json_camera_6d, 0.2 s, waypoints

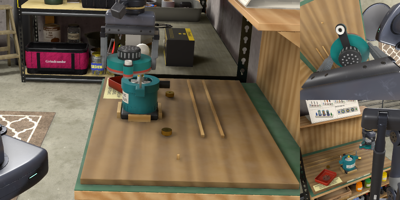R -49 -87 1140, -4 94 35, -100 -4 -3, 104. Camera 525, 3 -94 -35
{"arm": {"position": [-0.049, -0.087, 1.140], "rotation": [0.011, 0.347, -0.938, -0.999, -0.038, -0.025], "gripper": 0.104}}

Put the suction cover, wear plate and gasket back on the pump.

{"arm": {"position": [-0.032, -0.121, 1.232], "rotation": [0.010, 0.346, -0.938, -0.999, -0.035, -0.023], "gripper": 0.090}}
